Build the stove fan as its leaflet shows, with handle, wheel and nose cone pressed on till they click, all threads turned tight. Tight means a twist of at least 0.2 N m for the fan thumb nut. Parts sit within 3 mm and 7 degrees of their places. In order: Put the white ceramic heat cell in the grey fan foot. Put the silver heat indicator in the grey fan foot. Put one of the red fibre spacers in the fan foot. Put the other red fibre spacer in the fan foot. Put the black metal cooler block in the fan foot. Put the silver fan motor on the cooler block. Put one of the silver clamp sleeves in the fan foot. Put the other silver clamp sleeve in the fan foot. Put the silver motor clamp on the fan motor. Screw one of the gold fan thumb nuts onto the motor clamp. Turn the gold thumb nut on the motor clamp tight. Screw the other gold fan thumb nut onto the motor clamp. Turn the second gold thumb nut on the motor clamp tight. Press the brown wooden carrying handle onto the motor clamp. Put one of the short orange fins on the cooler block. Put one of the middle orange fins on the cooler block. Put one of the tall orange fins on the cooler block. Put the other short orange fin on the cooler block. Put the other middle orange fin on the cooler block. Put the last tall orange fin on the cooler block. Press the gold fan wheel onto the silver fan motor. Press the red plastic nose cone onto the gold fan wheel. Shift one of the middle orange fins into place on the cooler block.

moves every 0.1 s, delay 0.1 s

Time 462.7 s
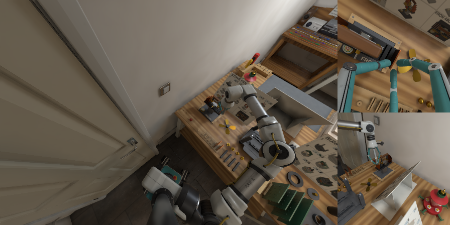C562 R615706361522597513560497420014t500486699i512507699m488507699e612625264

R495486498
hold
hold
hold
R498496491500505501500
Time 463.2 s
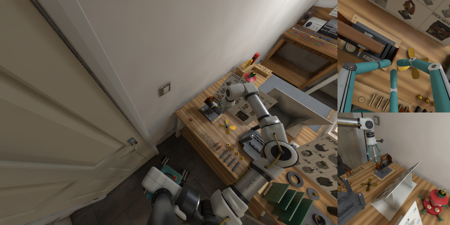C562 R614703361522597513560497420014t500486699i512507699m488507699e612624263

R497494482501512503500
R497496468503527506500e514493478
R498500458505541510500e519493471
R499504454505554512500e521496467
R500506454505561514500e521498466
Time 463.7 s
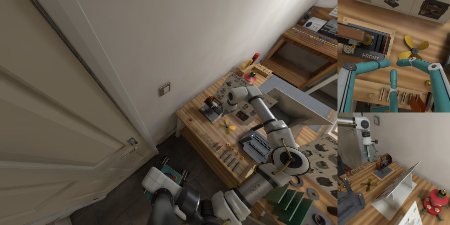C562 R614703348517598510524505403014t500486699i512507699m488507699e617621254

R499508456503564514500
R499508458501565513500
R499508460499566512500
R499509462498566511500e512501476
R500509463496567509500
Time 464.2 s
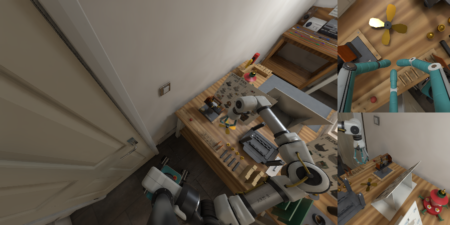C562 R612707331504600502436504423014t500486699i512507699m488507699e624621242

R500509464495567508500e514509475
R499510463493567507500e515514477
R500512462491566507500e516517475
R500513460490566506500e516519473
R499514459488566505500
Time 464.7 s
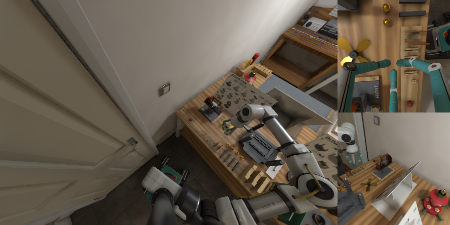C562 R612712315492600495401492508014t500486699i512507699m488507699e630625231

R499517456487564504500e515521469
R499519455486559503500e514521467
R498519461489546502500
R497517471492531501500
R497511483495516500500
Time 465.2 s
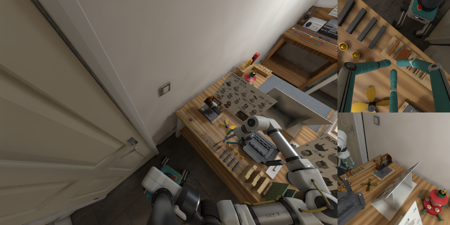C562 R611719299481598490434495575014t500486699i512507699m488507699e634631219

R497506492497507500500
hold
hold
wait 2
R498506500
R497514499
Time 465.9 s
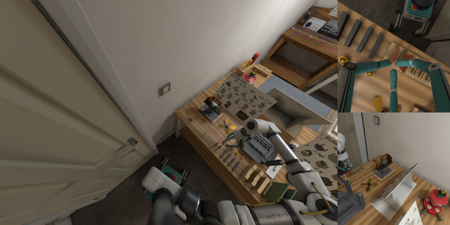C562 R610721297480597488439497579014t500486699i512507699m488507699e635632218

R496518498500499500500
R496516498
R496513498
R496511498
R497508499
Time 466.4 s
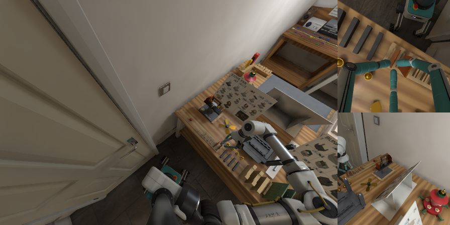C562 R609728296480597488438497579014t500486699i512507699m488507699e635635219

hold
hold
Rt500502500i498499500m502499500
Rt500505500i496498500m504498500
Rm504498500
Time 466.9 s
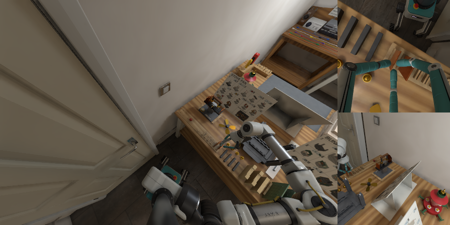C562 R609730296480597488438497579011t500488699i510506699m490506699e635635219

Rt500505500i496498500m504498500
Rt500505500i496498500m504498500
Rt500499500m504497500
Rt500499500i496497500m499500500
Ri496496500
Rt500507498i496497498m506496497
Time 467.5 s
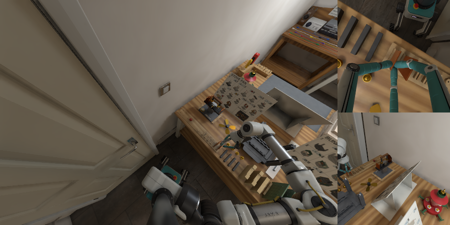C562 R609730296480597488438497579004t500490700i505504700m493504700e635635219

Rt500513496i489493494m515491494
Rt500518493i482489490m522487490
Rt500517493i480488489
Rt500517493i481488490m520488490
hold
